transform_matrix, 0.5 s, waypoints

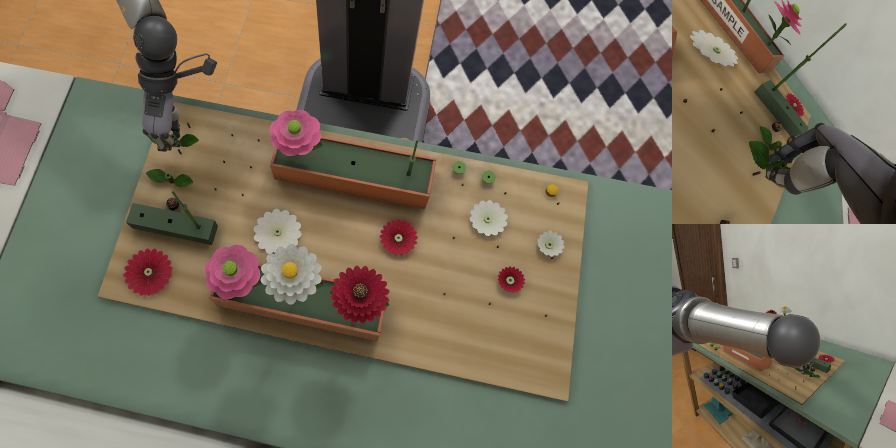R 452 -282 851, 0 0 -100, 100 -1 0, 4, tips 13 29 104, 20 45 106, 6 47 106, -9 35 49. Base. Camera 888 141 1859, -31 -8 -95, -21 98 -1
matrix: 0.007 1.000 0.001 0.452 1.000 -0.007 0.005 -0.282 0.005 0.001 -1.000 0.851; gripper: 0.004; thumb: 0.013 0.029 0.104; index: 0.020 0.045 0.106; middle: 0.006 0.047 0.106; ring: -0.009 0.035 0.049
base: 0.000 0.000 0.000

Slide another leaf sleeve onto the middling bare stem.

matrix: 0.006 1.000 0.000 0.450 1.000 -0.006 0.005 -0.209 0.005 -0.001 -1.000 0.966; gripper: 0.000; thumb: 0.013 0.035 0.103; index: 0.019 0.041 0.105; middle: 0.005 0.042 0.104
